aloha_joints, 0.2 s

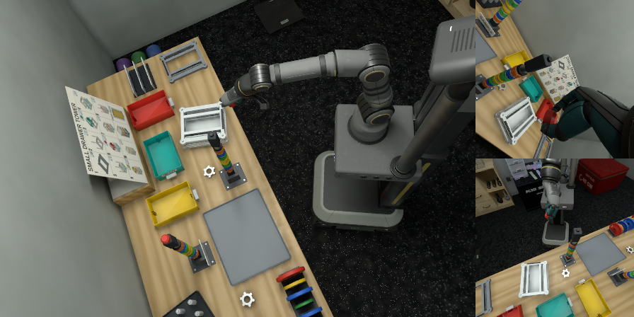R joints -18 4 -8 91 -14 45 -13, 540 47 1178, 14 -36 -92, 93 37 -1, 11, tips 14 23 104, 14 56 105, 5 38 53. Torso joints 572. Base. Camera 272 672 2268, 19 -35 -92, -98 -11 -16
[-0.312, 0.078, -0.143, 1.581, -0.243, 0.783, -0.228, 0.14, 0.014, 0.023, 0.104, 0.014, 0.056, 0.105, 0.005, 0.038, 0.053, 0.572, 0.000, 0.000, 0.000]

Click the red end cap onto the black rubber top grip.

[-0.472, 0.159, -0.087, 1.417, -0.636, 0.938, 0.032, 0.00, 0.014, 0.033, 0.101, 0.014, 0.046, 0.102, 0.005, 0.038, 0.053, 0.572, 0.000, 0.000, -0.001]
